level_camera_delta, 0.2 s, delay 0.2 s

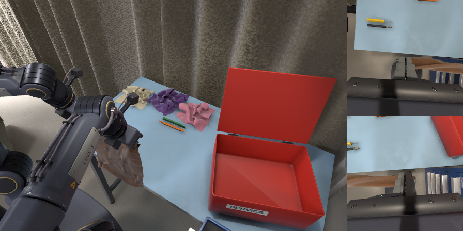R -125 545 414, 20 93 32, 85 0 -53, 2. L -293 545 522, 20 93 32, 84 0 -54, 2. Base. Camera 868, 0 72 70, 100 0 0

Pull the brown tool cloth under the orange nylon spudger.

R500543500500500500498 L499543499500500500501 B500500500
